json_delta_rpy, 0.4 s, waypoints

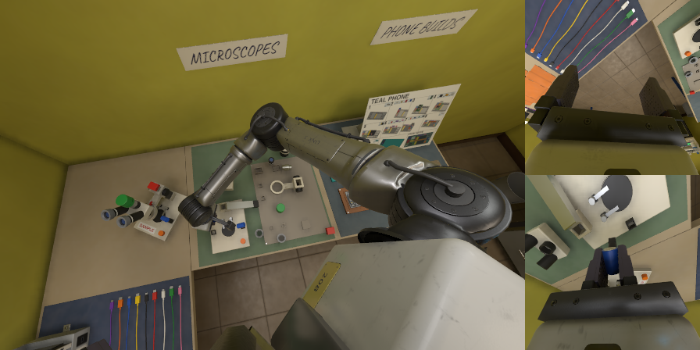R 415 3 915, 0 0 -100, -49 87 0, 19. L 325 375 1142, 0 0 -100, 0 -100 0, 94. Base. Head -50 69. Camera 196 -43 1645, 23 -28 -93, -77 -64 0

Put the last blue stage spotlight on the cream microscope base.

{"right": {"position": {"x": -14.4, "y": 39.7, "z": -49.7}, "rotation": {"roll": 0.0, "pitch": -0.4, "yaw": 21.1}, "grip": 0.01}, "left": {"position": {"x": -0.1, "y": 0.0, "z": 0.3}}, "head": {"pan": 0.1, "tilt": 0.0}}
